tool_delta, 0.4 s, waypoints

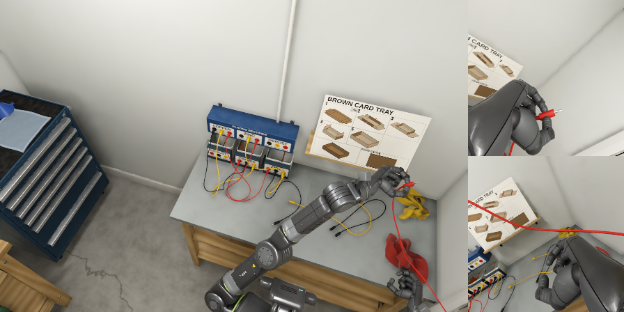R 547 1232 377, -53 42 74, 81 1 58, 9, tips 17 29 106, 18 64 108, 6 43 74, -10 40 66, -22 39 59. L 502 858 517, 94 14 -30, -30 0 -95, 1, tips 17 -34 107, 19 -56 108, 7 -46 62, -10 -44 55, -22 -42 50. Base. Camera 1602, -1 81 59, 100 1 0

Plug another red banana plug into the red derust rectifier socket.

R500500499500500500500t500500500i500500500m500500500r500500500l500500500 L501501500500500500499t501492496i501508496m500500500r500500500l500500499 B500500500
